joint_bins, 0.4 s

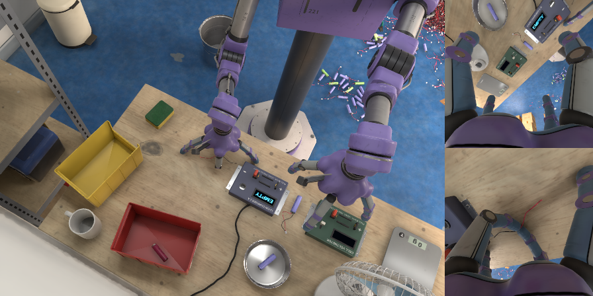R joints 16 9 109 79 -158 -109, 553 -297 4, 14 1 -99, -99 -3 -14, 0, tips 0 -9 162, 133 0 167, 0 9 162, -131 0 168. L joints 88 -20 30 72 -162 156, 737 6 325, 0 0 -100, -44 -90 0, 195, tips 0 110 179, 110 0 179, 0 -110 179, -110 0 179. Camera 1073 -272 1261, -40 -1 -91, -15 99 5

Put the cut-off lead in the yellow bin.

128 136 137 140 127 135 1 128 129 128 124 128 130 128 127 128 133 128 131 128 128 128 129 127 129 255 128 128 128 128 128 128 128 128 128 128 128 128
